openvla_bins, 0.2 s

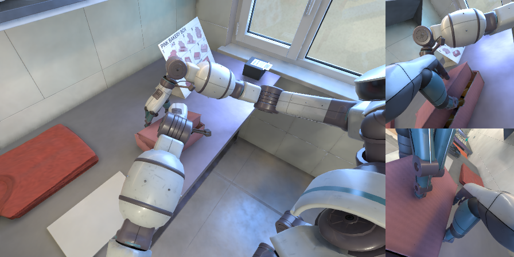R -156 -33 959, -10 64 76, -71 49 -50, 65, tips 20 0 154, 21 116 155, 9 54 89. L -52 -8 855, -6 43 90, 8 90 -42, 41, tips 22 -16 153, 21 -100 155, 9 -54 93. Camera 738, 4 -68 -73

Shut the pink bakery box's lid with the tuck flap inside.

128 128 128 128 128 128 132 128 130 128 128 127 128 128 128 126 128 128 128 128 128 128 56 128 126 128 127 130 128 128 128 128
